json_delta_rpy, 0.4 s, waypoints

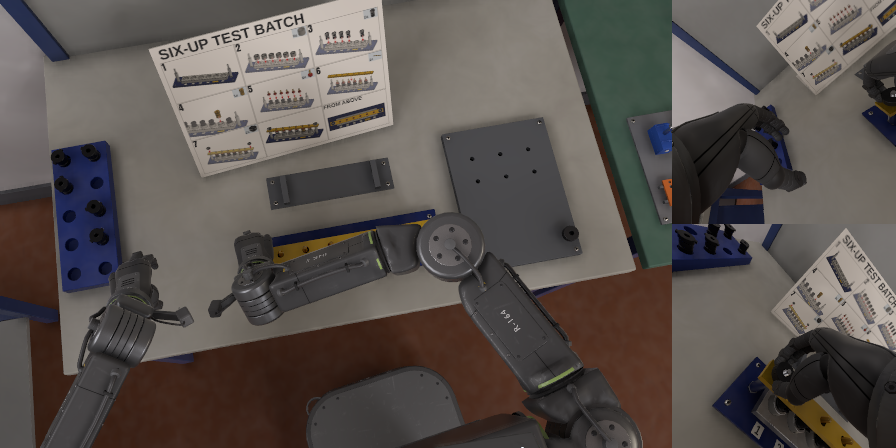R 496 173 93, 0 0 -100, 100 -2 0, 19, tips 10 28 103, 21 56 104, 6 63 106, -9 36 47, -18 35 42. L 484 333 185, 0 0 -100, -100 0 0, 52, tips 12 -7 104, 20 -71 105, 5 -72 105, -9 -34 55, -18 -33 50. Base. Camera 246 88 1170, 24 -7 -97, -30 -95 0

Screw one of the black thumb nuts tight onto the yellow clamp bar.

{"right": {"position": {"x": -0.4, "y": -0.7, "z": 0.3}, "rotation": {"roll": -0.1, "pitch": 0.0, "yaw": -0.1}, "grip": 0.08, "thumb": {"thumb_x": -0.3, "thumb_y": -0.2, "thumb_z": 0.1}, "index": {"index_x": 0.1, "index_y": 1.2, "index_z": 0.1}, "middle": {"middle_x": 0.0, "middle_y": 1.0, "middle_z": 0.0}, "ring": {"ring_x": -0.1, "ring_y": 0.3, "ring_z": 0.0}, "little": {"little_x": 0.3, "little_y": 0.0, "little_z": -0.1}}, "left": {"position": {"x": -0.2, "y": -1.3, "z": 0.6}, "grip": 0.65, "thumb": {"thumb_x": 0.1, "thumb_y": 0.1, "thumb_z": 0.0}, "index": {"index_x": -0.1, "index_y": 0.0, "index_z": 0.0}, "middle": {"middle_x": 0.0, "middle_y": -0.2, "middle_z": 0.0}, "ring": {"ring_x": 0.0, "ring_y": -0.1, "ring_z": -0.4}, "little": {"little_x": 0.2, "little_y": 0.0, "little_z": 0.0}}}
